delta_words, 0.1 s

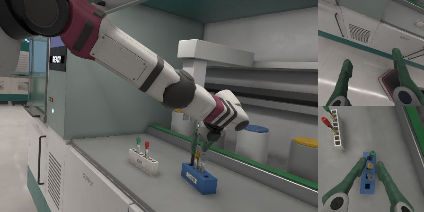R 163 227 828, -18 80 58, 97 6 22, 25. L -813 167 950, 59 63 50, 80 -41 -44, 100. Camera 360, 1 12 99, 100 -9 0

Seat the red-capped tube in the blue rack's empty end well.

R left 20 up 21 away 2 tipleft 1 open 6 L right 0
